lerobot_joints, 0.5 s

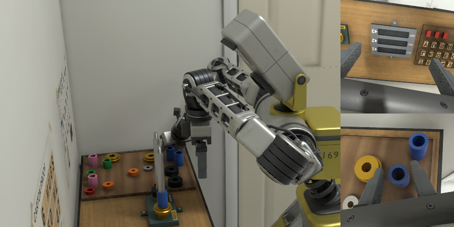R joints 107 65 -129 128 -134 98 132, 389 -399 66, 30 -66 -69, -91 -42 1, 42. L joints 146 59 -106 116 130 -107 58, 305 245 322, 0 0 -100, 0 100 0, 110. Torso joints 274. Base. Camera 363 1465 945, 1 -93 -37, -100 1 -5
{"right_j1.pos": 107.1, "right_j2.pos": 65.3, "right_j3.pos": -129.4, "right_j4.pos": 127.8, "right_j5.pos": -134.4, "right_j6.pos": 97.6, "right_j7.pos": 132.0, "right_grip.pos": 39, "left_j1.pos": 145.6, "left_j2.pos": 59.2, "left_j3.pos": -105.8, "left_j4.pos": 115.5, "left_j5.pos": 129.6, "left_j6.pos": -107.1, "left_j7.pos": 58.5, "left_grip.pos": 100, "t1.pos": 273.9, "forward.pos": 0.0, "left.pos": 0.0, "turn_left.pos": 0.0}

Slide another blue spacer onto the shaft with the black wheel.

{"right_j1.pos": 103.0, "right_j2.pos": 64.9, "right_j3.pos": -128.6, "right_j4.pos": 126.8, "right_j5.pos": -136.9, "right_j6.pos": 96.5, "right_j7.pos": 133.8, "right_grip.pos": 39, "left_j1.pos": 145.7, "left_j2.pos": 59.1, "left_j3.pos": -105.8, "left_j4.pos": 115.4, "left_j5.pos": 129.6, "left_j6.pos": -107.2, "left_j7.pos": 58.5, "left_grip.pos": 100, "t1.pos": 273.1, "forward.pos": 0.0, "left.pos": 0.0, "turn_left.pos": 0.0}
